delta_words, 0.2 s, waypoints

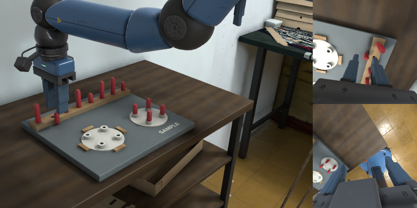R 190 254 1020, 0 100 0, 94 0 34, 94. L -217 419 796, 0 100 0, -77 0 64, 30. Base. Camera 493, 2 45 89, 100 -5 0

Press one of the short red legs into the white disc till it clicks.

R right 0 L left 3 down 13 away 2 tipaway 0
